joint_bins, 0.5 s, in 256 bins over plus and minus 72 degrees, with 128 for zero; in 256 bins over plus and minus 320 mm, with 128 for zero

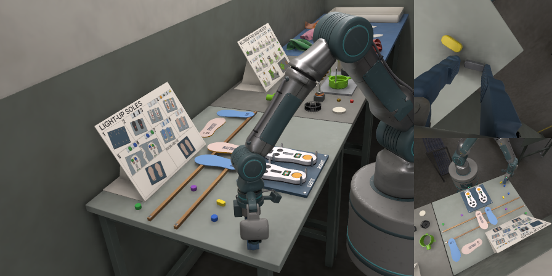R joints -62 30 111 8 36 14, 252 466 816, -6 7 -100, -67 74 9, 46. Torso joints 79. Base. Camera -283 1122 1594, 63 -62 -46, -73 -67 -10

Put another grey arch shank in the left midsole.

128 128 128 128 128 128 96 128 128 128 128
